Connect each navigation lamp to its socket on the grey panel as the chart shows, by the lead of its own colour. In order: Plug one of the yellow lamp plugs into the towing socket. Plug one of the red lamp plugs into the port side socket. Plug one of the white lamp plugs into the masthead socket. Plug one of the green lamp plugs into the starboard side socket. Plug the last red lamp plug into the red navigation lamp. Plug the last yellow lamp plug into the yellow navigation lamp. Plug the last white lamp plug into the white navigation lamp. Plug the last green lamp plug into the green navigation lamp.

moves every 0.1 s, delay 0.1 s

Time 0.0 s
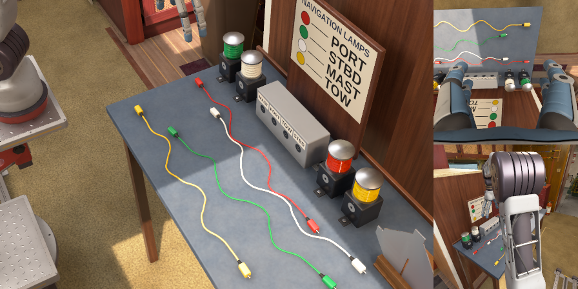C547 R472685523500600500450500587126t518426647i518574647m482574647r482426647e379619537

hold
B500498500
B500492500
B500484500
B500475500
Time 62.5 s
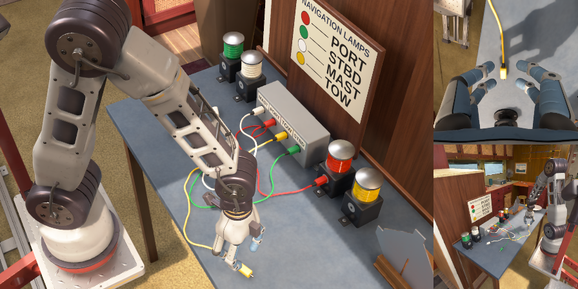C547 R504760411503600498565500576036t518474646i518526647m482526647r482474647e448620419

hold
R500500500500500500500
hold
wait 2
R501507501t500503500i500496500m500497500r500503500
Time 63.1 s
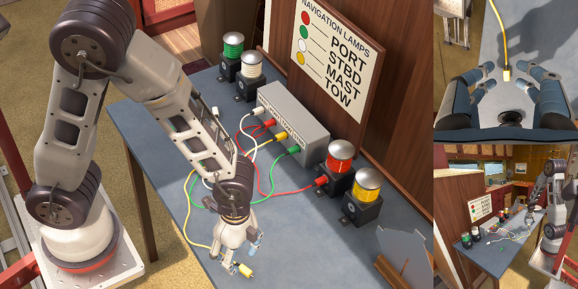C547 R504761410503600497566500575036t518474646i518526647m482526647r482474647e449620419

R502513501t500504500i500495500m500495500r500505500
R502517501t500504500i500495500r500505500
R501516500500501500500t500504500i500495500m500495500r500505500
R500512500t500504500i500495500m500495500r500505500
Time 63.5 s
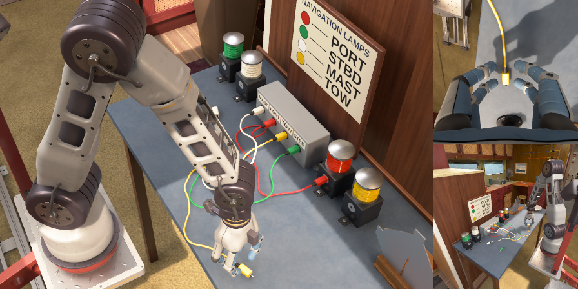C547 R504766410503600497566500575028t518477646i518522647m482522647r482478647e454622418

R499507500t500504500i500495500m500495500r500505500
Rt500504500i500495500m500495500r500505500
Rt500504500i500495500m500495500r500505500
Rt500504500i500495500m500495500r500505500
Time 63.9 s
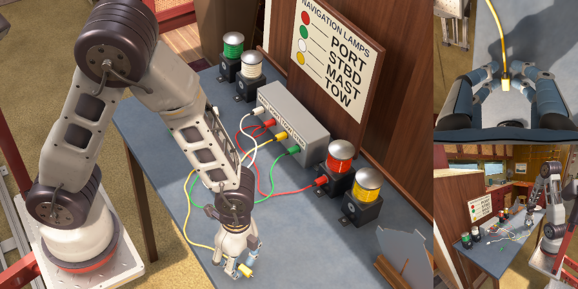C547 R504770410503600497567500574017t518482646i518516647m482517647r482484647e458624418

Rt500504500i500494500m500495500r500505500
Rt500504501i500494500m500500499r500500499
Rt500504500i500494499m500500499r500500499
Rt500505500i500494499
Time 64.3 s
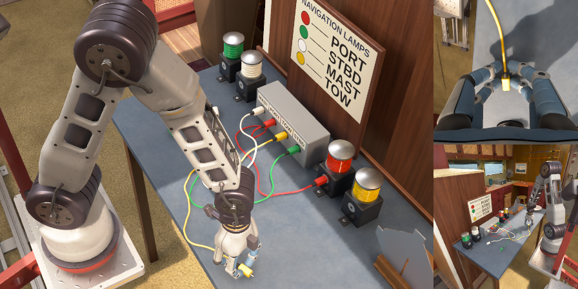C547 R504769410503600497567500574006t518488647i518510647m482514647r482485647e458624418

Rt500505500i500495500
Rt500505500i500495500
Rt500507499i500493499
Rt500504498i500495498m500498499r500502499
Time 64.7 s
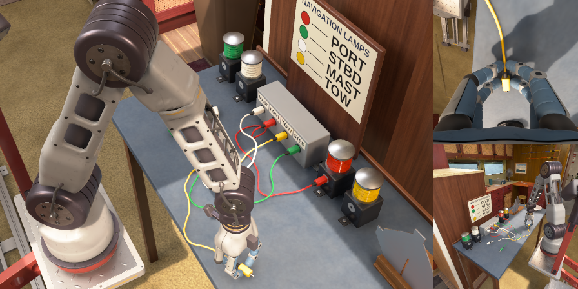C547 R504769410503600497567500574001t518490648i518507648m482515647r482485647e458624418

Rt500516492i500478488m500481492r500519492
Rt500528484i500463475m500466481r500534481
Rt500535477i500454463m500458471r500543471
hold
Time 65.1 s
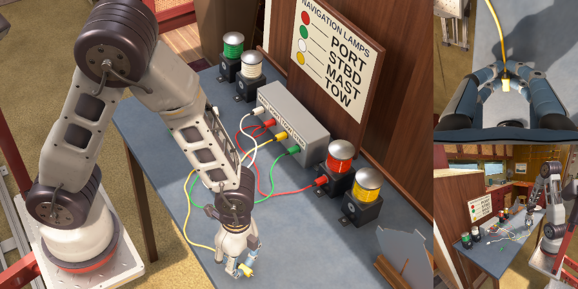C547 R504769410503600497567500574000t518491648i518507648m482513646r482487646e458624418

Rm500459472r500541472
R501499500i500455464
R504491501500498500500
R507480503500494500500
R514471506500487501500
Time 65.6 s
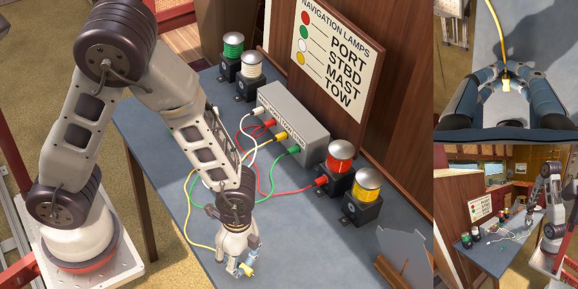C547 R505767410503600497565500576000t518491648i518507648m482513645r482488646e454622418

R522468509501480501500
R531471512501475501500
R538476514500472501500
R544485517500471501500
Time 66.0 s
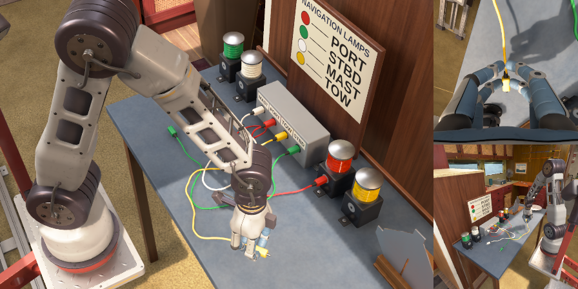C547 R515754415503600499539500592000t518491648i518507648m482513645r482488646e452621421

R547492518501471501500
R548499519501471501500
R547503519500471500500
R547508520500472500500
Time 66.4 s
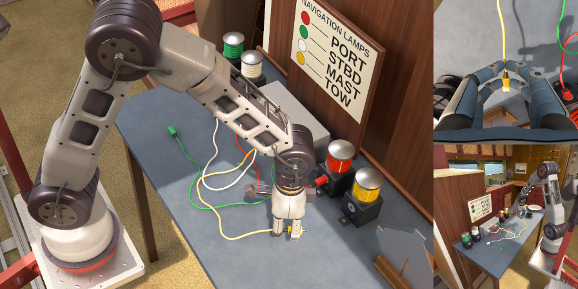C547 R535751423501600500497500600000t518491648i518507648m482513645r482488646e465627424

R545511519500472501500
R539513518500475501500
R532512516500479500500
R524510512500486499500
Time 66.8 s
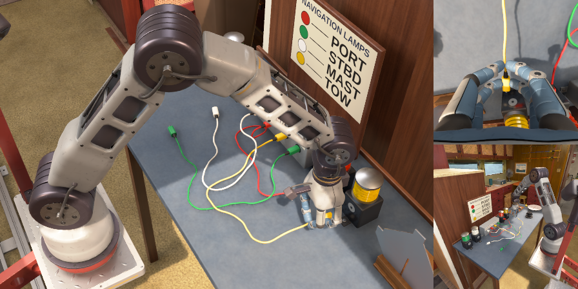C547 R551755430499600500463500593000t518491648i518507648m482513645r482488646e477634426

R517508509500492500500
R509505505
hold
R500499499500500499500
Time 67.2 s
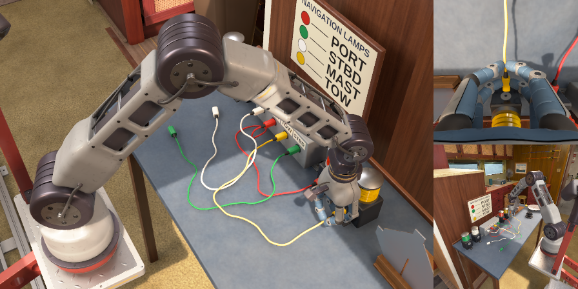C547 R559759435499600500450500587000t519491648i518507648m482513645r482488646e484640429

R500500500
hold
hold
hold
R501500500500501500500
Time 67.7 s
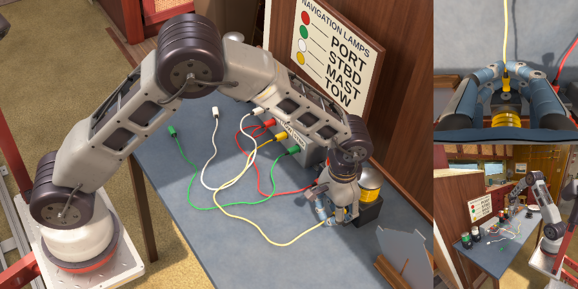C547 R559759435500600500450500587000t519491648i518507648m482513645r482488646e483640429

R503499501500502501500
R505500502
R505500502
R505500502
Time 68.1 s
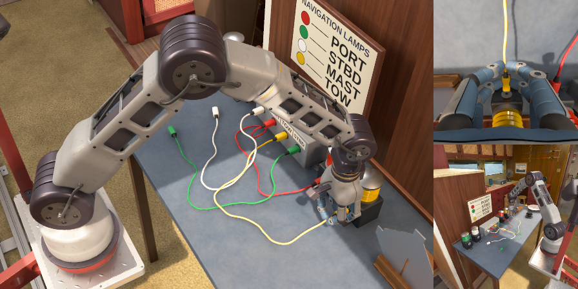C547 R560759435499600500452500588000t519491648i518507648m482513645r482488646e484640429

R505499503
R505500503
R506500503
R507500503
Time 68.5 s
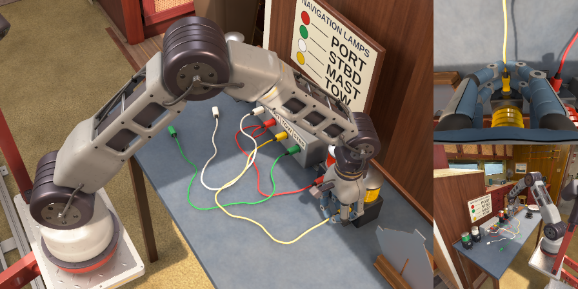C547 R562759436499600500452500588000t519491648i518507648m482513645r482488646e486642429

R507499504
R508499504
R509500504
R509500504
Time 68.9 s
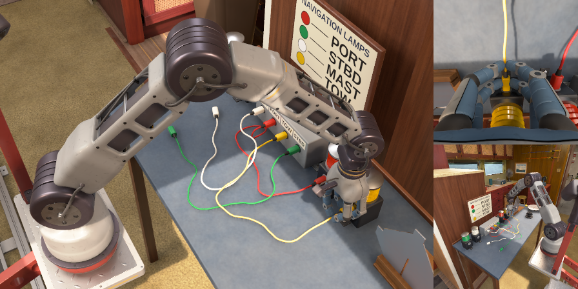C547 R563759437498600499452499588000t519491648i518507648m482513645r482488646e487643430

R511499505
R513499506
R500500500500500499500
hold
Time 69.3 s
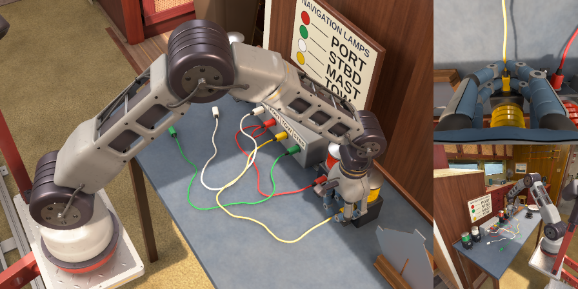C547 R563759437497600499452499588000t519491648i518507648m482513645r482488646e487643430

hold
hold
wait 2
R500499500500500499500
R499499499
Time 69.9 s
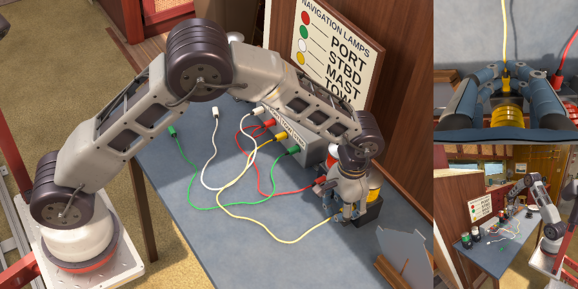C547 R563759437498600499452500588000t519491648i518507648m482512645r482488646e487643430

R498500499
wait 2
R499500500t500530481i500459469m500463476r500537476
R500500500t500512491i500480486m500481490r500519490
R500499500t500491498i500508497m500504499r500495499
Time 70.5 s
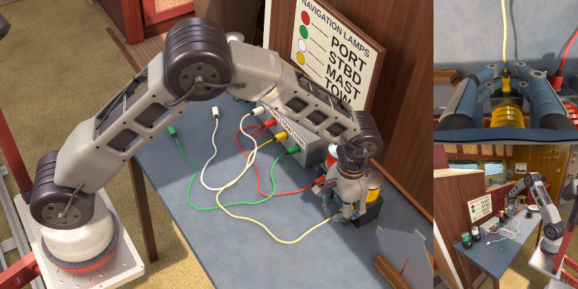C547 R563759437499600499452500588000t519491647i518507648m482513646r482488646e486642430

R499497500t500483499i500519499m500513501r500486501
R498488501t500481501i500522501m500515501r500485501
R494477505t500489501i500515501m500511501r500489501
R486470517t500498500i500505500m500504500r500496500
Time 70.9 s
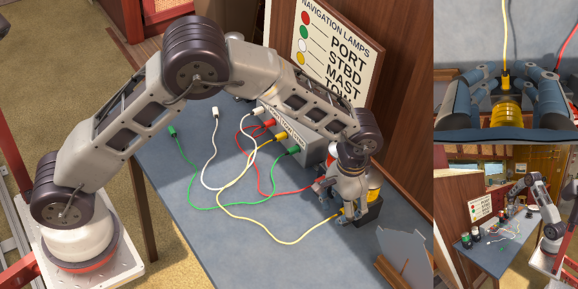C547 R562756437499600499452500588034t518474646i518524646m482525646r482475646e485641430

R477470530501499500500t500501500
R470478542501491500500m500499500r500501500
R464488548500483499500
R461495552500480499500
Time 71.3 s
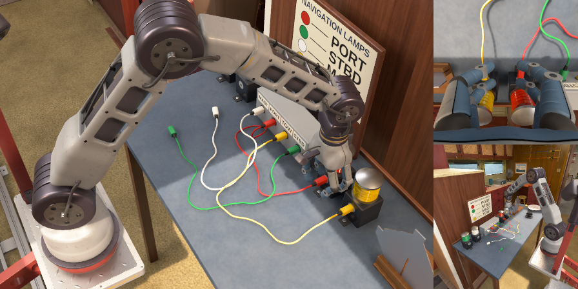C547 R549745454500600500441500581037t518474646i518527646m482526646r482473646e472632436

R460498553501479500500
R460500553501479500500
R460500552501479500500
R460500552501479500500
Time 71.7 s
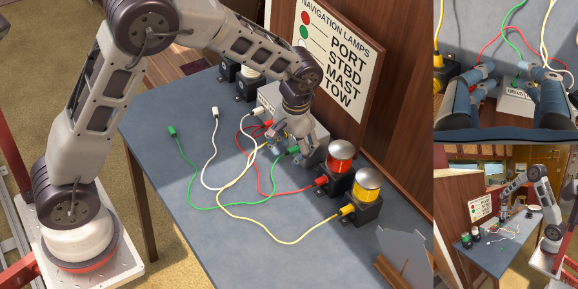C547 R532744476501600500420501559037t518474646i518527646m482526646r482474646e461627444

R461500553501479500500
R461500553502479500500
R461500552502479500500
R460500552501479500500
